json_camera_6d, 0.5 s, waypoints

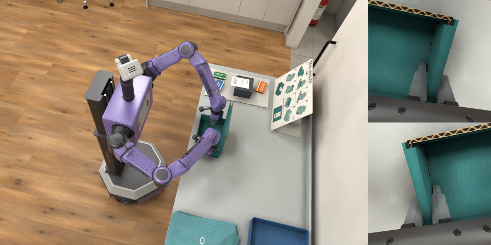R 130 181 1795, -7 52 85, 21 -83 53, 14. L 178 -4 1914, -6 53 85, 21 -82 53, 14. Base. Camera 1630, 7 -52 -85
{"right": {"position": [0.130, 0.181, 1.795], "rotation": [-0.976, -0.212, 0.051, 0.207, -0.825, 0.525], "gripper": 0.014}, "left": {"position": [0.178, -0.004, 1.914], "rotation": [-0.976, -0.209, 0.059, 0.209, -0.824, 0.526], "gripper": 0.014}, "base": [0.000, 0.000, 0.000]}

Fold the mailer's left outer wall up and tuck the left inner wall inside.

{"right": {"position": [0.131, 0.181, 1.793], "rotation": [-0.976, -0.212, 0.049, 0.206, -0.824, 0.528], "gripper": 0.030}, "left": {"position": [0.179, -0.005, 1.912], "rotation": [-0.976, -0.212, 0.046, 0.205, -0.827, 0.524], "gripper": 0.030}, "base": [0.000, 0.000, 0.001]}
